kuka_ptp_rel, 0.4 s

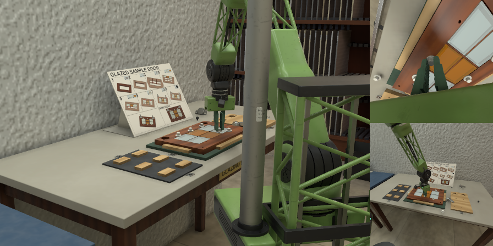R joints -9 29 127 0 24 4, 654 90 41, -1 0 -100, -9 100 0, 12. Torso joints 558. Base. Camera -949 508 497, 95 -17 -25, -17 -99 0

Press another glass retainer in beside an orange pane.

PTP_REL {A1 -0.09, A2 0.23, A3 0.18, A4 0.01, A5 -0.41, A6 0.08}
GRIP(0.3)
